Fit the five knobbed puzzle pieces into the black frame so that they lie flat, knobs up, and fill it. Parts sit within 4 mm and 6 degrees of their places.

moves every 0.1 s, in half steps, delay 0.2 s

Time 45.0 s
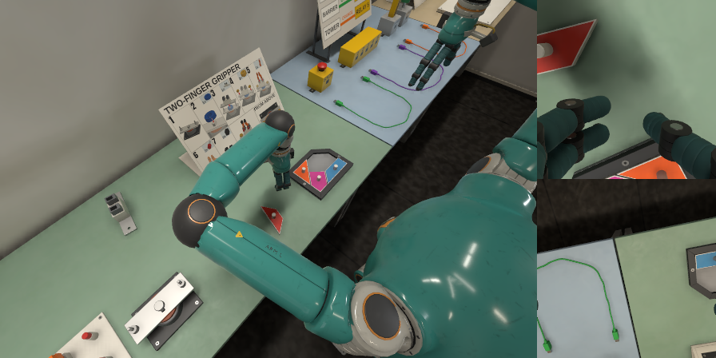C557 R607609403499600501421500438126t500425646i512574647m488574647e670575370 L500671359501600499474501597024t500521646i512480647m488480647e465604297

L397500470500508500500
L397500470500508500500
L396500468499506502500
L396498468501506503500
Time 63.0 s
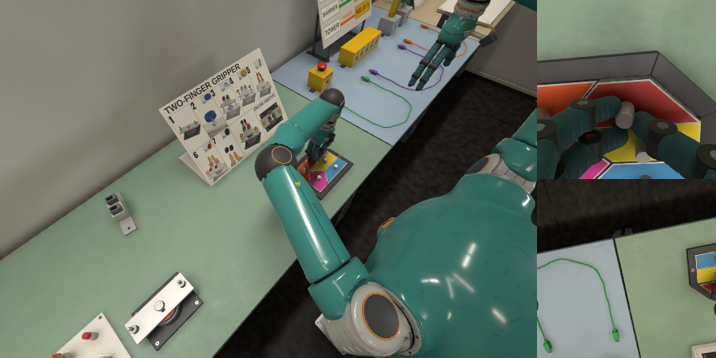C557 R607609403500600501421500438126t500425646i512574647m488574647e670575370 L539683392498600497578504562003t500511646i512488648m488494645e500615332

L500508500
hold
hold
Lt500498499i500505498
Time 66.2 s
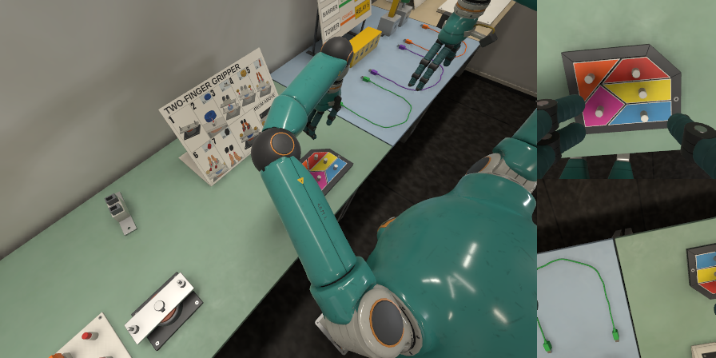C557 R607609403500600501421500438126t500425646i512574647m488574647e670575370 L536645390500600500578500562060t500539646i512462647m488462647e499596326

hold
hold
hold
hold
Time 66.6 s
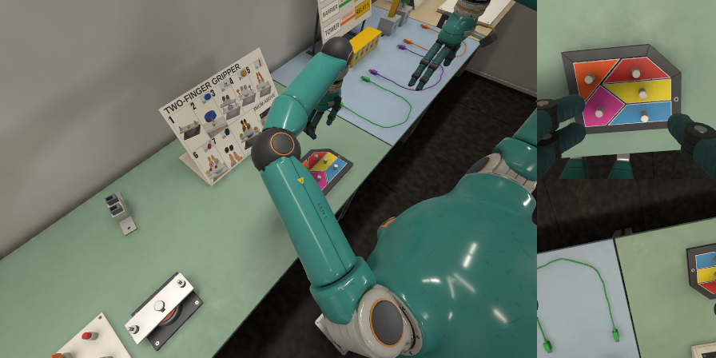C557 R607609403500600501421500438126t500425646i512574647m488574647e670575370 L536645390500600500578500562060t500539646i512462647m488462647e499596326

done
